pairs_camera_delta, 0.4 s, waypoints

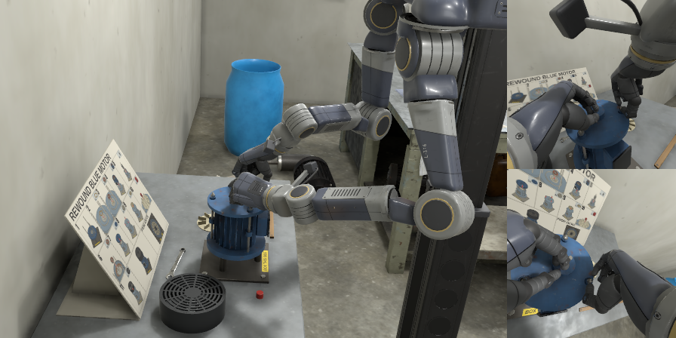R -6 49 1541, -6 90 43, -87 -25 42, 8, tips 17 30 106, 18 64 108, 6 43 74, -10 41 65, -21 39 60. L -22 64 1464, -23 31 92, 82 58 1, 3, tips 15 -38 125, 23 -55 125, 6 -56 125, -10 -40 66, -21 -39 59. Base. Camera 898, 5 -90 -43

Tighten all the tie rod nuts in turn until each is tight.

R: position x=-2 y=+1 z=+1 rotation rx=+0.0 ry=+0.0 rz=-0.1 grip=+1 thumb thumb_x=+0 thumb_y=+0 thumb_z=+0 index index_x=+0 index_y=-1 index_z=+0 middle middle_x=+0 middle_y=+1 middle_z=+0 ring ring_x=+0 ring_y=-1 ring_z=+1 little little_x=+0 little_y=+0 little_z=+0 | L: position x=-1 y=+5 z=+1 rotation rx=-1.2 ry=+0.4 rz=-1.2 grip=-2 thumb thumb_x=+0 thumb_y=+0 thumb_z=+0 index index_x=+0 index_y=+0 index_z=-1 middle middle_x=-1 middle_y=+11 middle_z=-3 ring ring_x=+0 ring_y=+0 ring_z=+0 little little_x=+0 little_y=+0 little_z=+0 | base forward=+0 left=+0 turn_left=+0.0
